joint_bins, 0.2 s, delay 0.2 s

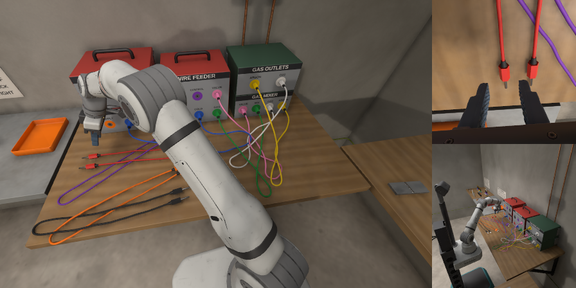R joints -32 44 70 20 56 -64, 618 431 101, 1 35 -94, -100 5 1, 34. Torso joints 442. Base. Head -15 47. Camera 1 130 624, 66 -17 -73, -25 -97 0

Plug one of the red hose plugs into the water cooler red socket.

126 136 128 141 119 117 78 128 128 128 128 128 128
